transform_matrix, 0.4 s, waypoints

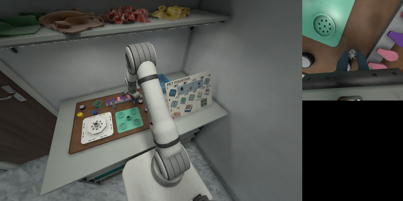R 601 1 38, 1 0 -100, 91 42 1, 21. Base. Camera -4 117 706, 61 -28 -74, -41 -91 0
matrix: -0.424 0.906 0.006 0.601 0.906 0.424 0.000 0.001 -0.003 0.005 -1.000 0.038; gripper: 0.021
base: 0.000 0.000 0.000

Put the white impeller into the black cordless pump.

matrix: -0.424 0.906 0.006 0.602 0.906 0.424 0.000 0.001 -0.003 0.005 -1.000 0.050; gripper: 0.018
